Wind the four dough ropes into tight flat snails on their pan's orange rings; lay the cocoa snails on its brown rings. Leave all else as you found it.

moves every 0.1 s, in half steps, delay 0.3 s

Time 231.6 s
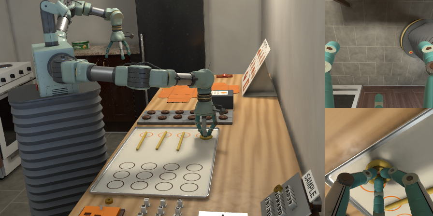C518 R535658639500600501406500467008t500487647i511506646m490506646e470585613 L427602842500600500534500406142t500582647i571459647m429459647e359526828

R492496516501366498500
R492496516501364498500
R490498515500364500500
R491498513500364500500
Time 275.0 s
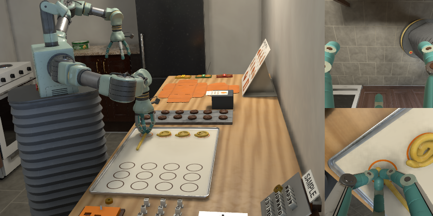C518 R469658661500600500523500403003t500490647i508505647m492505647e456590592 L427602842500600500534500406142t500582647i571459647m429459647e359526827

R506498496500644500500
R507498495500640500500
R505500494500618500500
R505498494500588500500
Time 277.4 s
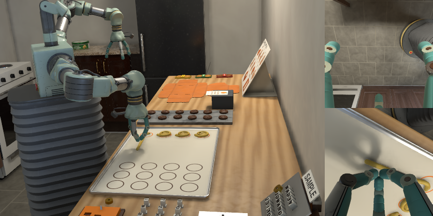C518 R464652623500600500535500594003t500490647i508505647m492505647e422580568 L426602842500600500534500406142t500582647i571459647m429459647e359526828

R496498498e501510498
hold
hold
hold
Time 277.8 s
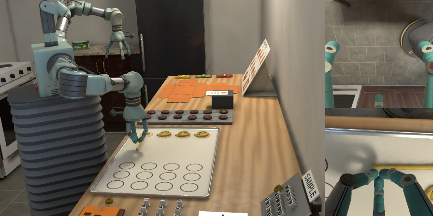C518 R463652619500600500563500578003t500490647i508505647m492505647e418576567 L427602842500600500534500406142t500582647i571459647m429459647e360526828

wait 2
R497508501
R496518500
R496528500
R496530500
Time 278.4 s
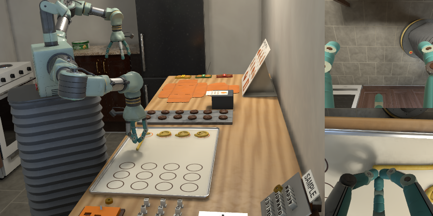C518 R462651619500600500563500578003t500490647i508505647m492505647e418578567 L427602842500600500534500406142t500582647i571459647m429459647e360526828

R496526500
R497520501500498500500
R498510499500482500500
R498504499500458500500
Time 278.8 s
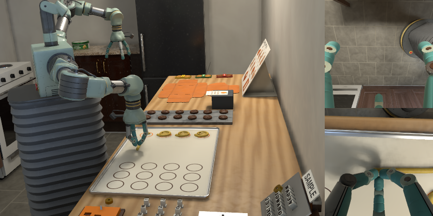C518 R462655620500600500563500578003t500490647i508505647m492505647e418578567 L427602842500600500534500406142t500582647i571459647m429459647e360526828

R499500497500422500500
R501498498500390500500
R504498497500368500500
R507498499501358498500
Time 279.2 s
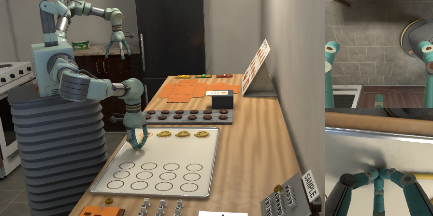C518 R462658620500600500556500583003t500490647i508505647m492505647e419579567 L427602842500600500534500406142t500582647i571459647m429459647e360526828

R507498499501356498500
R510498503501356498500
R509498505500356500500
R510498507500354500500
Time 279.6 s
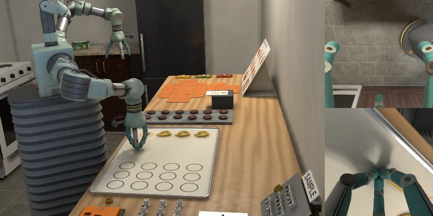C518 R463658619499600500493500600003t500490647i508505647m492505647e420579567 L427602842500600500534500406142t500582647i571459647m429459647e360526828

R511498510500354500500
R512498511501354498500
R512498513501354498500
R508498515501354498500
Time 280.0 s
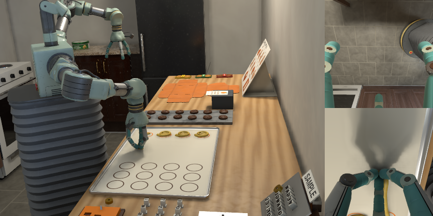C518 R465658620499600500422499563003t500490647i508505647m492505647e421579568 L427602842500600500534500406142t500582647i571459647m429459647e360526828

R507498517500354500500
R506498519500354500500
R503498520500356500500
R501498521501356498500
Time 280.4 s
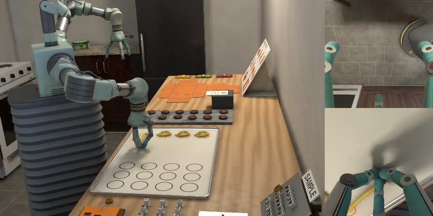C518 R467658622500600500401500485003t500490647i508505647m492505647e424581569 L427602842500600500534500406142t500582647i571459647m429459647e360526828

R498496521501356498500
R496498521501354498500
R494496520500354500500
R494498517500360500500
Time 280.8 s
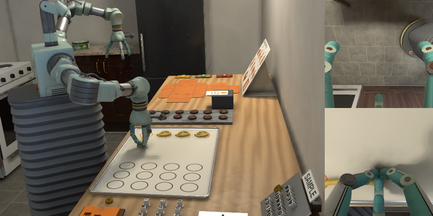C518 R468658625500600500443500418003t500490647i508505647m492505647e426584570 L427602842500600500534500406142t500582647i571459647m429459647e359526828

R493498514500382500500
R493496510500412500500
R495490504500448500500
R497484501
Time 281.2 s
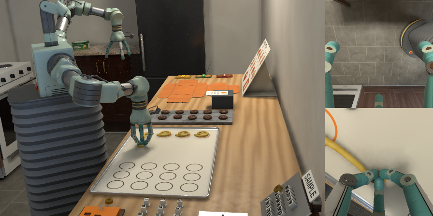C518 R467658628500600500522500402003t500490647i508505647m492505647e428586571 L427602842500600500534500406142t500582647i571459647m429459647e359526828

R498484499500492500500
hold
hold
hold
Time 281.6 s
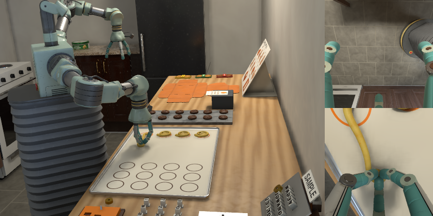C518 R467657630500600500558500418003t500490647i508505647m492505647e429586571 L427602842500600500534500406142t500582647i571459647m429459647e359526828

hold
Re500512500 Le503500499
hold
R497498501
Re497516501
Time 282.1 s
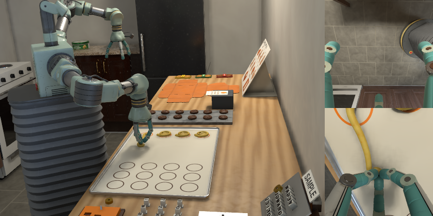C518 R467656629500600500558500419003t500490647i508505647m492505647e429586571 L427602842500600500534500406142t500582647i571459647m429459647e359526828

Re498518499
Re497524501
Re497528501
R496494498500508500500t500498500i502501500m498501500
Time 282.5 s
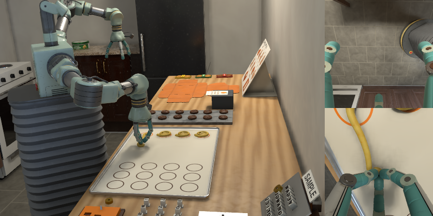C518 R467656630500600500558500419003t500490647i508505647m492505647e429587571 L427602842500600500534500406142t500582647i571459647m429459647e359526828

R496486498500522500500
R498476499501550498500i502501500e496504498
R496470498500586500500e498500499
R496472498500616500500e500498500
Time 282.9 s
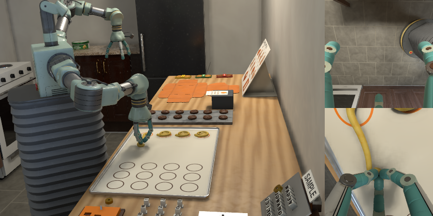C518 R467656630500600500558500418004t500490647i508505647m492505647e428590571 L427602842500600500534500406142t500582647i571459647m429459647e359526828

R496476495500634500500e496502498
R496484495500640500500e499506502
R496492495500642500500
R496496495500642500500
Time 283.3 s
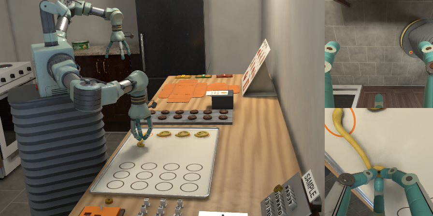C518 R467652630500600500522500402007t500488647i510506647m490506647e428589571 L427602842500600500534500406142t500582647i571459647m429459647e359526828

R496498495500644500500
R496498495500644500500
R496498495500642500500e495542504
R496498495500642500500
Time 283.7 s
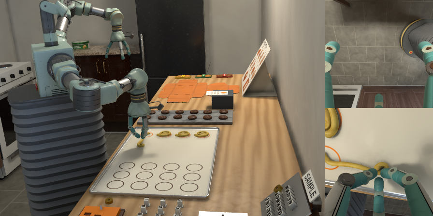C518 R467651629500600500445500416007t500488647i510506647m490506647e427590571 L427602842500600500534500406142t500582647i571459647m429459647e359526828

R496498495500642500500
R496498495500642500500
R496498495499642502500e496560512
R495498497499642502500e499546511
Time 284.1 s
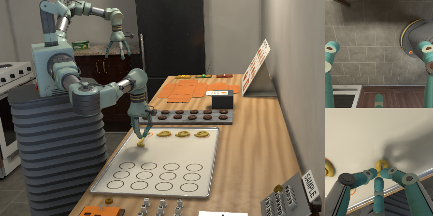C518 R467651629500600501402500482007t500488647i510506647m490506647e426594571 L427602842500600500534500406142t500582647i571459647m429459647e359526828

R495498497499644502500e501526507
R496496495498642499500e500502500
R496498495500642500500e498498499
R496498495500642500500e498500499
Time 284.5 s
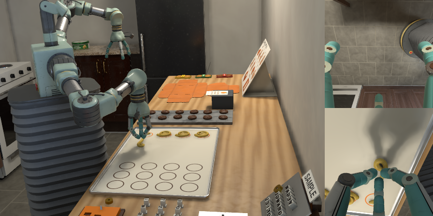C518 R466651628500600501419499559007t500488647i510506647m490506647e425604572 L427602842500600500534500406142t500582647i571459647m429459647e359526828

R496498495500642500500e498500499
R497498496500644500500e500500500
R497498496500642500500
R496498498500632500500
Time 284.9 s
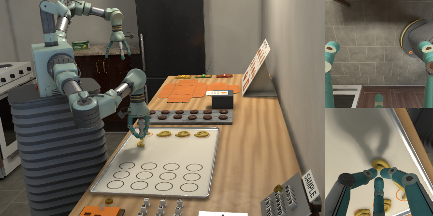C518 R466651628500600500487500599007t500488647i510506647m490506647e424604572 L427602842500600500534500406142t500582647i571459647m429459647e359526828

R496498498500612500500
R496496498500580500500
R496496498500546500500
hold
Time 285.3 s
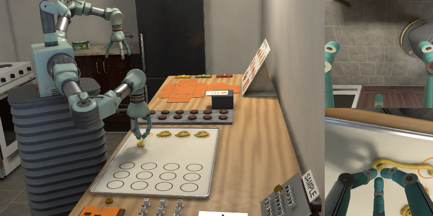C518 R466651627500600500562500578007t500488647i510506647m490506647e424607573 L427602842500600500534500406142t500582647i571459647m429459647e360526827

hold
R498498499
hold
hold
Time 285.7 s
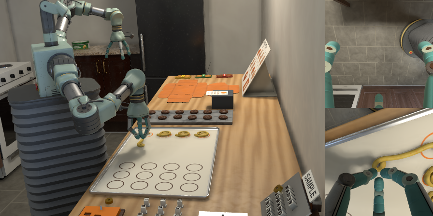C518 R466651627500600500586500552007t500488647i510506647m490506647e424610574 L427602842500600500534500406142t500582647i571459647m429459647e360526828

hold
R496508498
R496518498
R496530500
R496532500
R496528500
R496522498500498500500
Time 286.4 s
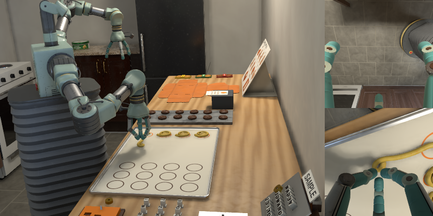C518 R466652627500600500586500551007t500488647i510506647m490506647e423611574 L427602842500600500534500406142t500582647i571459647m429459647e359526828

R498512499500482500500
R499504502500458500500
R501500507500422500500
R502498510500390500500
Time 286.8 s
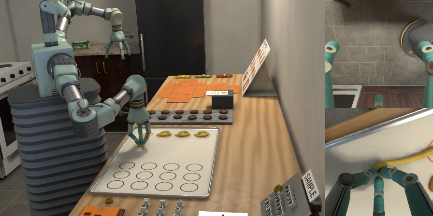C518 R465657627500600500586500552007t500488647i510506647m490506647e422614575 L427602842500600500534500406142t500582647i571459647m429459647e359526828

R504498513500368500500t500499500
R508498515501358498500m499501500
R511498517501356498500
R513498518501356498500
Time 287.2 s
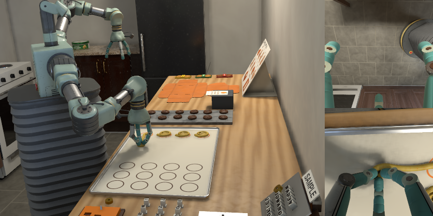C518 R466658628500600500562500578007t500488647i510506647m490506647e423610574 L427602842500600500534500406142t500582647i571459647m429459647e360526828

R512496520500356500500
R511498522500356500500
R507498522500354500500
R505498521502354501500
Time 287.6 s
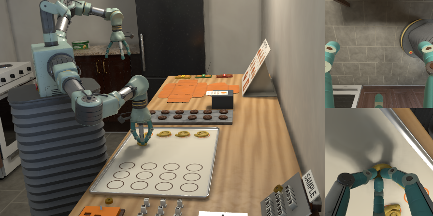C518 R468658631500600500486500599008t500488647i510506647m489506646e428602573 L427602842500600500534500406142t500582647i571459647m429459647e360526828

R503498521502354501500
R503498521500354500500
R502498523501354498500
R502496523501354498500
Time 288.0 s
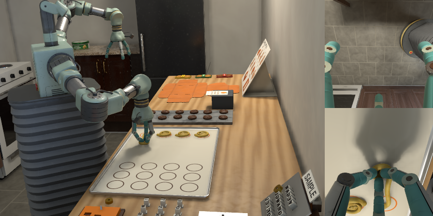C518 R470658635500600500418500557008t500488647i510506647m489506646e432600575 L427602842500600500534500406142t500582647i571459647m429459647e359526828

R502496523501356498500
R503498521500356500500
R503498521500356500500
R503498521500354500500
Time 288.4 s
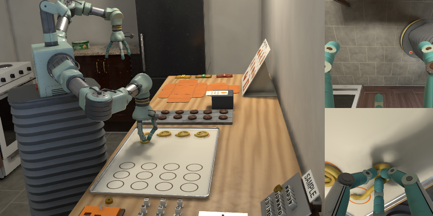C518 R470658638500600500402500478008t500488647i510506647m489506646e435600577 L427602842500600500534500406142t500582647i571459647m429459647e359526828

R502498523500354500500
R500498522500354500500
R501498521500354500500
R501496521502354501500
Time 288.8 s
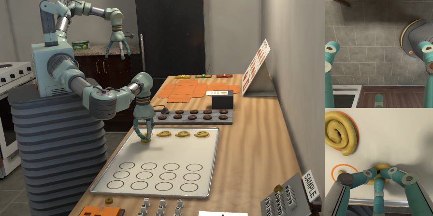C518 R471658642500600500449500414008t500488647i510506647m489506647e439600579 L427602842500600500534500406142t500582647i571459647m429459647e359526828

R501496521502354501500
R501498521502354501500
R499498520501356498500
R497498519501356498500
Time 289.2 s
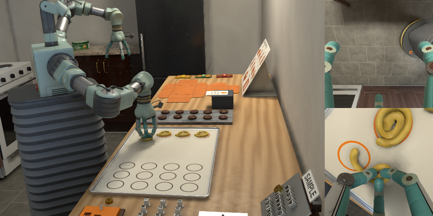C518 R471658646500600500529500404008t500488647i510506647m489506647e442599582 L427602842500600500534500406142t500582647i571459647m429459647e359526828

R497498519501356498500
R495498518500360500500
R497498514500382500500
R496496512500410500500
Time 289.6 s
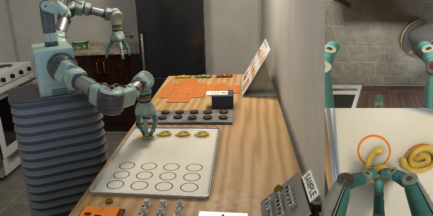C518 R472658649500600500590500456008t500488647i510506647m489506647e445598584 L427602842500600500534500406142t500582647i571459647m429459647e359526828

R497490505500448500500
R496482503500478500500
R498476499500510500500
R496474498500538500500
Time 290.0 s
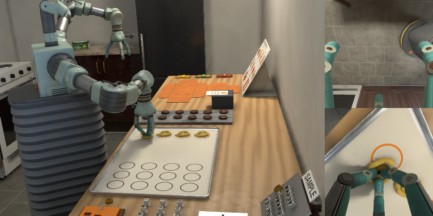C518 R472658652500600500597500525008t500488647i510506647m489506647e448596585 L427602842500600500534500406142t500582647i571459647m429459647e359526828

R496474498500578500500
R495474497500612500500e499512502
R493480496500638500500e498518504
R490486497500648500500e496524503
